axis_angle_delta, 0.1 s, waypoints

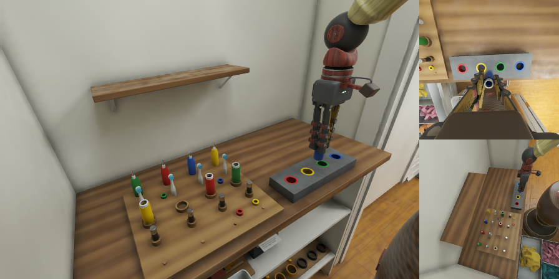R 411 -43 130, -1 1 -100, -19 -98 -1, 23. Base. Camera 220 510 432, 70 -54 -47, -64 -76 -7

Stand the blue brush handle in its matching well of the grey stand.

position: -0.6 -3.5 -0.2; rotation: -1.00 0.06 0.06 0.8; gripper: 0.0
base: 0.0 0.0 0.0
